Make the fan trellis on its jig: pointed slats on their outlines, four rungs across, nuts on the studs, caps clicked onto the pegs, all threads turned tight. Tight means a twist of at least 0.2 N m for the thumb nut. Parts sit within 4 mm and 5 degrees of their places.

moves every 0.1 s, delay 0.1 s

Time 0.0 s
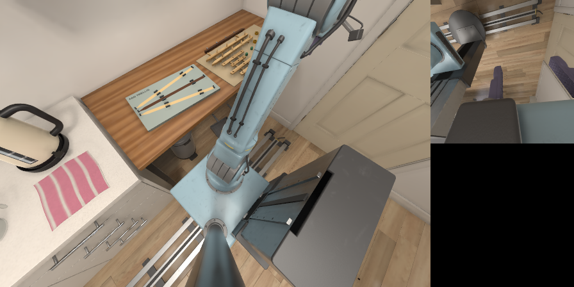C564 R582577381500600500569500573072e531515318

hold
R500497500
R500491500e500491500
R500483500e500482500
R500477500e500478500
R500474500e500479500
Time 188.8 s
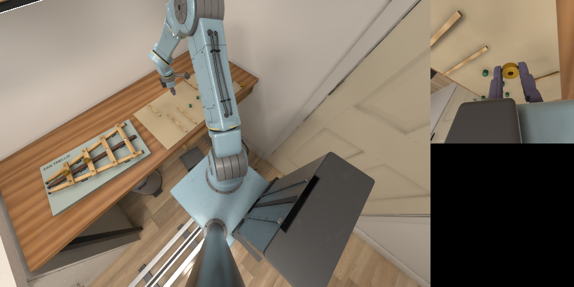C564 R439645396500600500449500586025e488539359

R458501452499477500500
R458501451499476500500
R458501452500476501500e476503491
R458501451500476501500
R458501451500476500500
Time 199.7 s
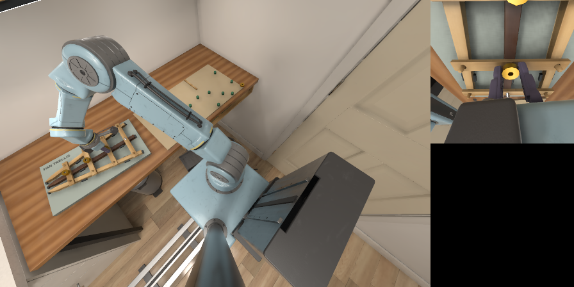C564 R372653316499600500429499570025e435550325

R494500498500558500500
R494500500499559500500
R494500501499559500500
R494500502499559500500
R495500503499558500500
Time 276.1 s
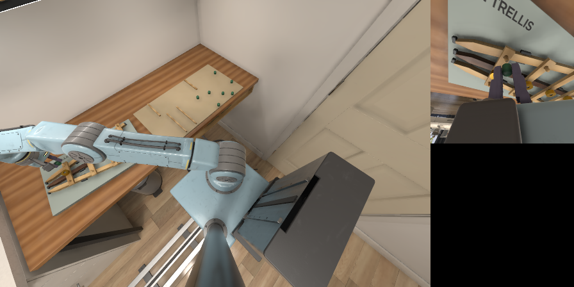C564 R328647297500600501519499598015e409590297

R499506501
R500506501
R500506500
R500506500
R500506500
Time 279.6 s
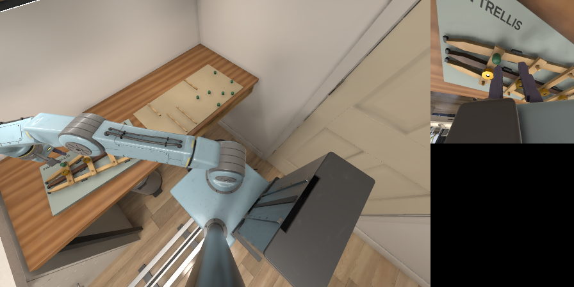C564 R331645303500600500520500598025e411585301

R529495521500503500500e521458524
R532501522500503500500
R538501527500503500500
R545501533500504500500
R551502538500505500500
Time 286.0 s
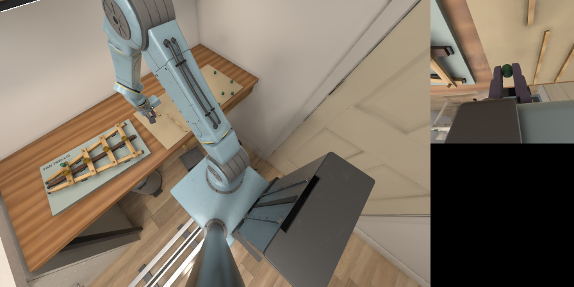C564 R417645354500600501564500577016e465530334

R453501455
R454501456
R454501457
R454501457
R453501456
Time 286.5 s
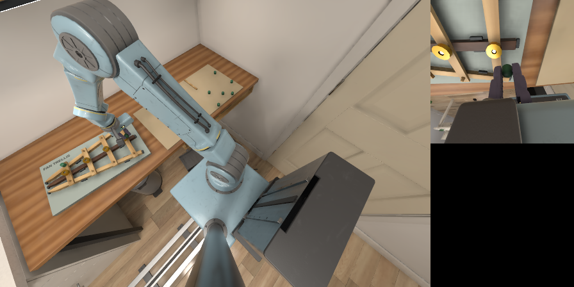C564 R391646329500600500564500577016e448535321

R453502455
R453502455
R454501456
R453501455
R454502456
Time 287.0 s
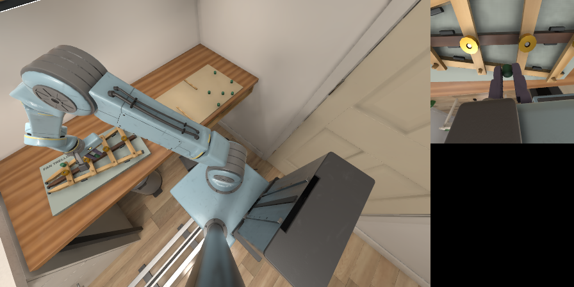C564 R365646304500600500564499577016e432545307

R456502459
R462501464
R468501469
R476501477
R484500485
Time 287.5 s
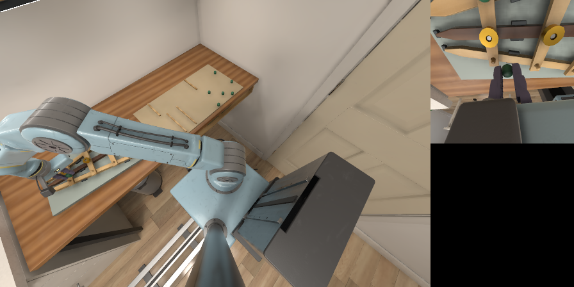C564 R344647284500600501564499577016e419562293

R492500493
hold
hold
R500499500
hold
R500500500
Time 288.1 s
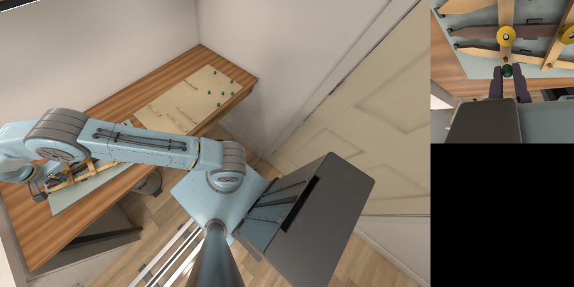C564 R341647281500600500564500577016e417567290

hold
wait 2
R500502500
R500505499
R500506499
R500506500
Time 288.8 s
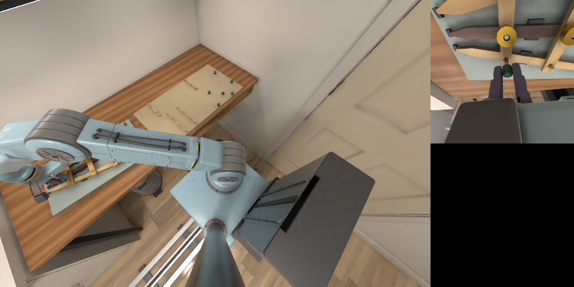C564 R341648280500600500564500577016e417567290

R500506500
R499506500
R499506500
R500506500
R500505500
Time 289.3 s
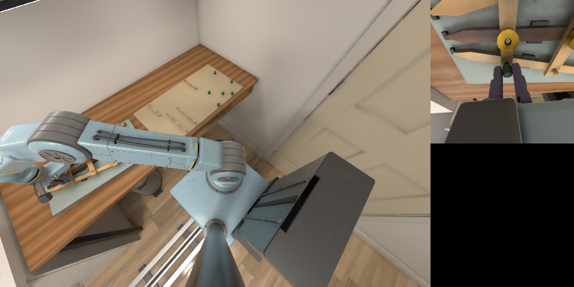C564 R341652280500600500564500577016e416569290

R500505500
R500505500
hold
hold
R500501500500500500510
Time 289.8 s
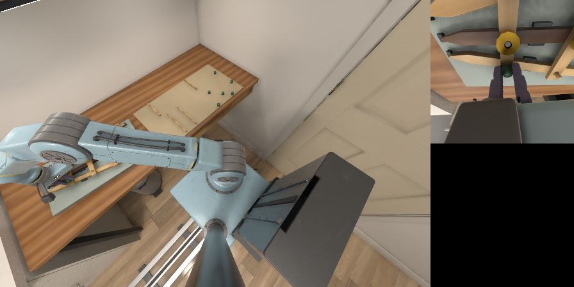C564 R341654280500600500564500577016e415570290

R500501500500500500509
hold
hold
R500499500
R499492499
R499483499e503493503
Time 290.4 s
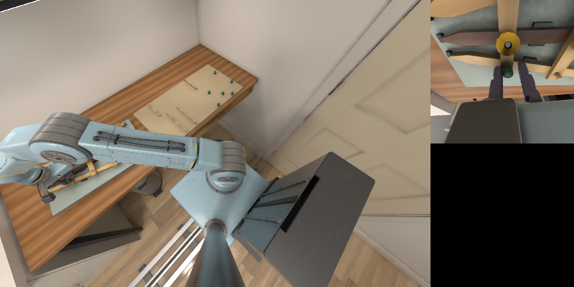C564 R341654280500600500564500577025e415570290

R503485503
R508494509
R507502509
R503505504
R501509500
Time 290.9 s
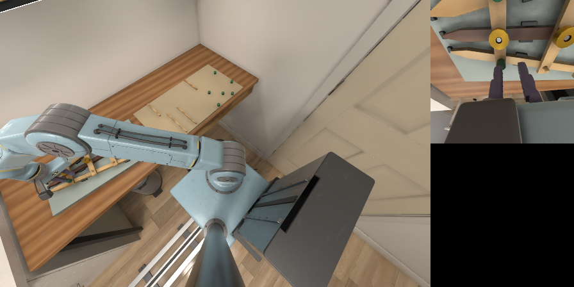C564 R343649283500600500564500577025e417566292

R500510499
R500514500
R500518500
R500518500
hold
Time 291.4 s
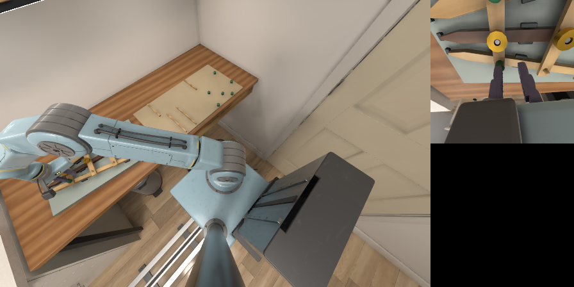C564 R342651283499600500564501577025e416567293

hold
R501509500
R501500500
R500494500
R502489501
R508483507
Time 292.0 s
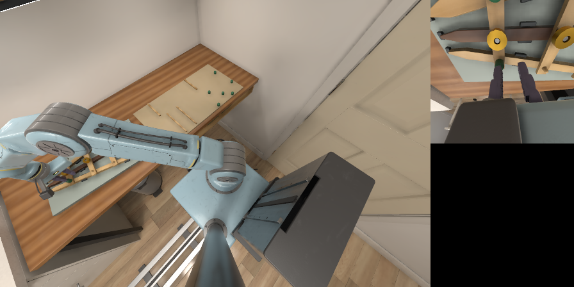C564 R343648283500600500564500577025e418566293

R518480516
R531486529
R542496539
R546501542
R546501542
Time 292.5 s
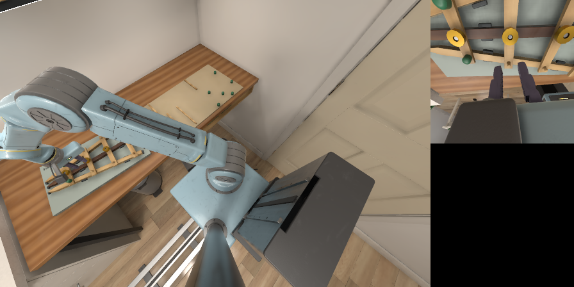C564 R358643297500600500564500577025e427551300

R547501542
R546501542
R547502542
R547502543
R546501542
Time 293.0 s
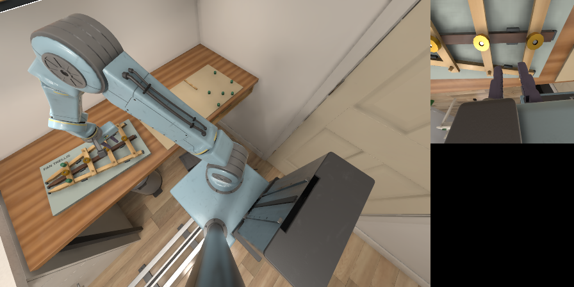C564 R384643321500600500564500577025e442537313

R545501542e528488525
R546502542500499500500
R546502542
R545501541
R546502542
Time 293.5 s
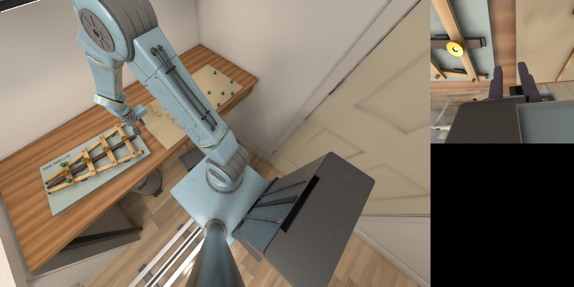C564 R410644344499600500563500577025e458530326

R546501542
R546501541
R546502542
R545502542
R546502542
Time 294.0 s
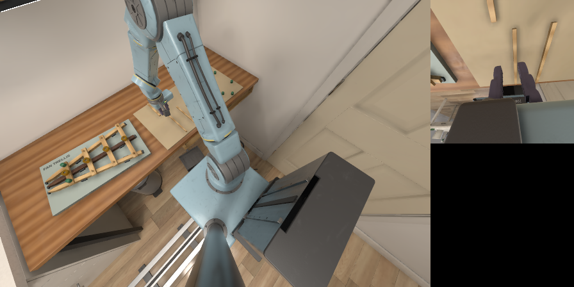C564 R435645368499600500563500577025e473528338

R546501541
R546501542
R547502542
R547502542
R546501542
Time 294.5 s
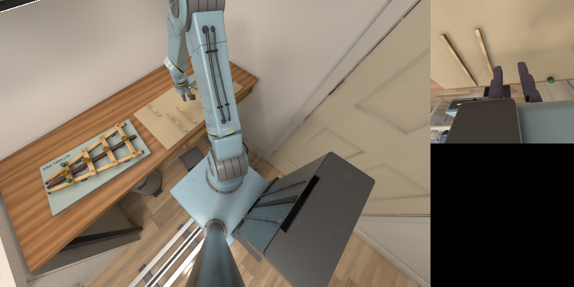C564 R461646391499600500563500577025e489530349

R545502542
R544503540
R538505534e525513518
R530508527e521514516
R518513517
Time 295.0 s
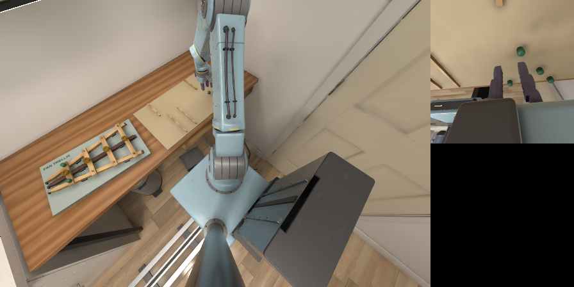C564 R483648412499600500563500577025e504536359

R508514508500499500500
R502509503
hold
R500500500
hold
hold
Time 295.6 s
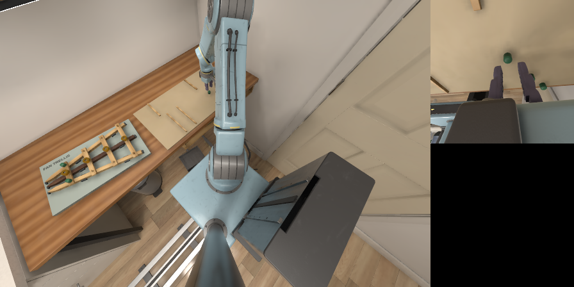C564 R487652415499600500563500578025e508540364

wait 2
R500509500
R500517500501499500500
R500520500
R501517500500499500500
R502510501
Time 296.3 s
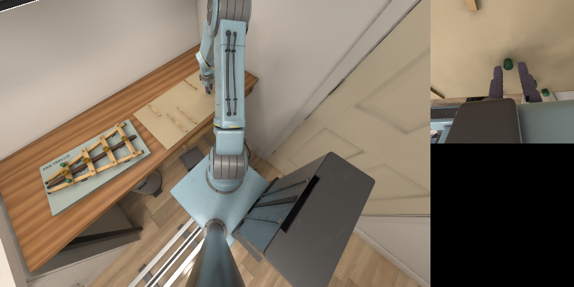C564 R487658415499600501562500579025e507544367

R501504502
hold
hold
R500500500500500500475
hold
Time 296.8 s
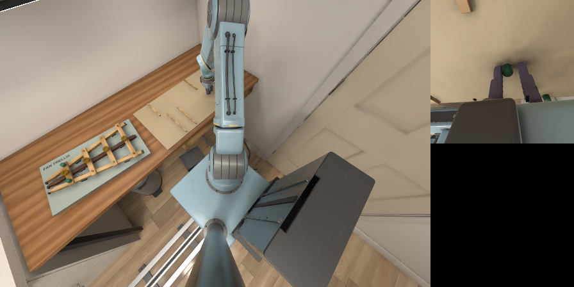C564 R487661416499600501561500579025e507545368

hold
hold
hold
hold
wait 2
R500483500
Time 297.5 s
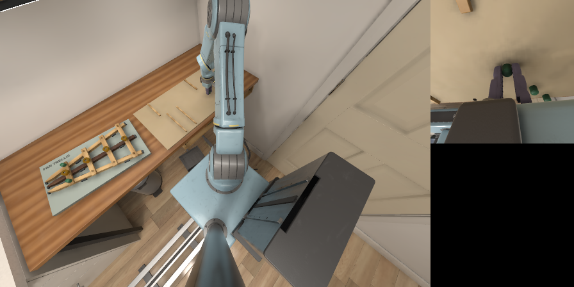C564 R487661416499600501561500579016e507545368

R498467498
R487460490
R472464481
R458478472
R451493466
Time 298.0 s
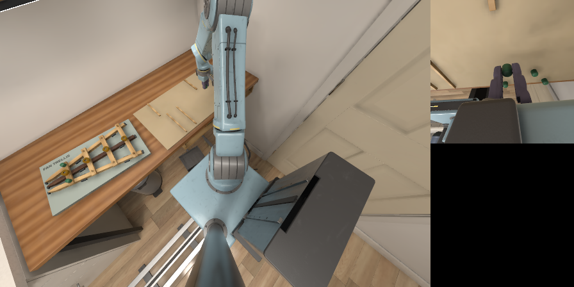C564 R481645411499600501562500579016e505535359

R447501465
R446502464
R448502464
R447501464
R447501464
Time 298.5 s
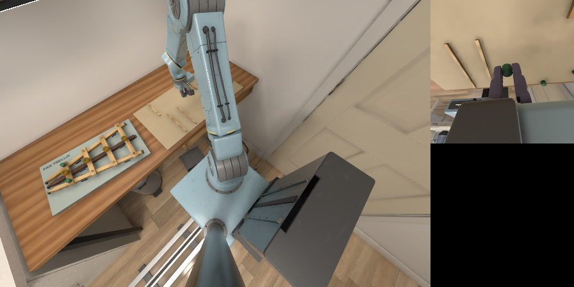C564 R453644392499600501561500579016e488531350

R447502464
R447502465
R448501465
R447501464
R447501464500500500500e469509486
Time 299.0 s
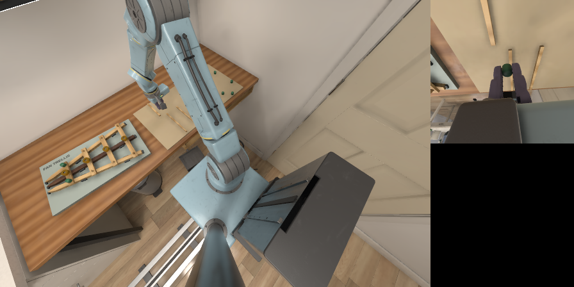C564 R424645372500600501562500579016e469532341

R447502465
R447502465
R448501465
R447501464
R447502464
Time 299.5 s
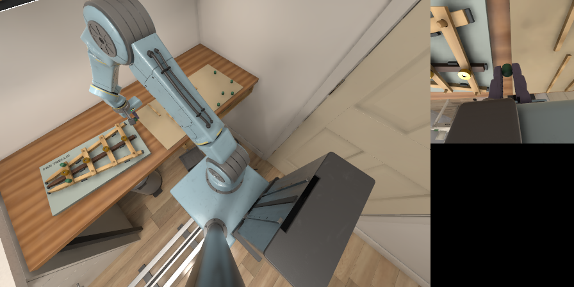C564 R395645352500600501562500579016e451538332

R447502464
R448501465
R448501464
R448502464
R451502467
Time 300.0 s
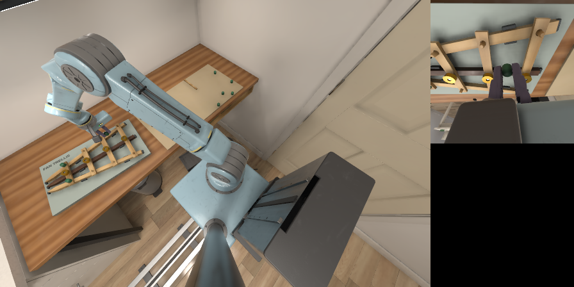C564 R366646332500600500562500579016e433550321

R457501471
R463501475
R473501482
R482501488
R491500494
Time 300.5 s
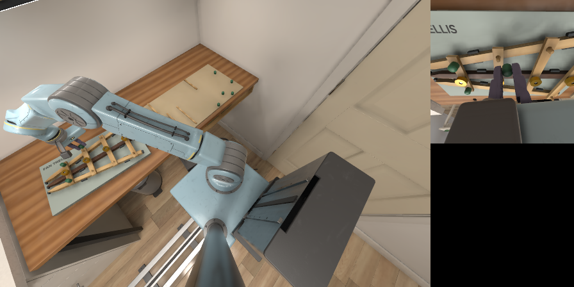C564 R344647317500600501562499579016e420566311

hold
hold
hold
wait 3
R500501500
R500503501
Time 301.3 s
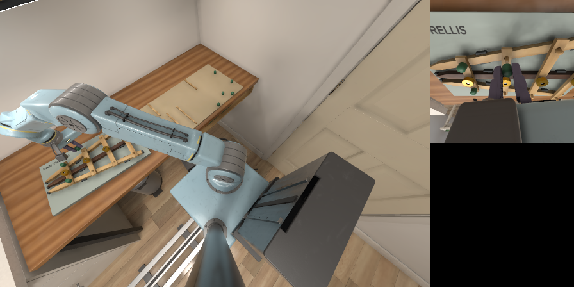C564 R342647315500600500562500579016e419568309

R500506501
R500506501499500499500
R500506500
R500505500
R500505499
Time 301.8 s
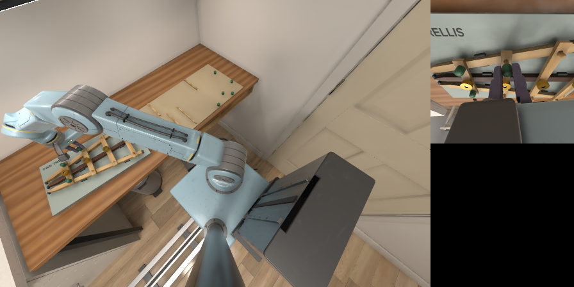C564 R342649316501600500562500579016e418570310

R500506500
R500506500
R500506500
R500505500
R500504500
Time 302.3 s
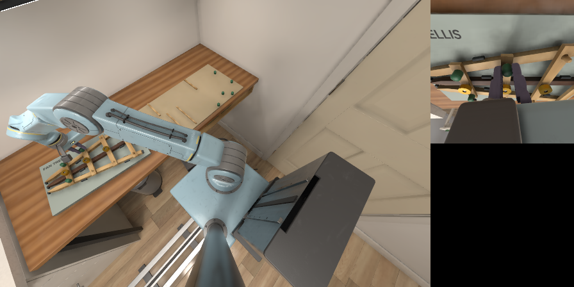C564 R342652316501600500562500579016e417571310

hold
hold
R500501500500500500510
R500501500500500500509
hold
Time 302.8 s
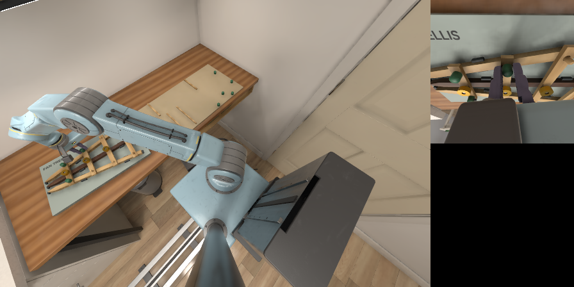C564 R342653315501600500562500579022e417572310

hold
R500496500
R499487499
R501483501
R506490506
